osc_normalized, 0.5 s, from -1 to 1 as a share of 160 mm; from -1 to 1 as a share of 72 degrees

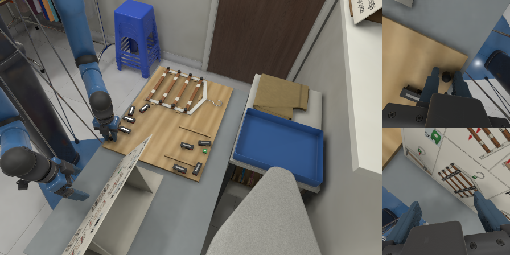R 365 -275 136, 33 29 -90, 75 -66 6, 94. L 303 -11 27, 0 0 -100, -97 -26 0, 26. Base. Camera 770 -510 920, -14 60 -78, 94 33 8

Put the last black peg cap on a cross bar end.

[0.000, 0.000, 0.000, 0.000, 0.000, 0.000, -1.00, 0.000, 0.000, -0.002, 0.000, 0.000, 0.000, 1.00, 0.000, 0.000, 0.000]
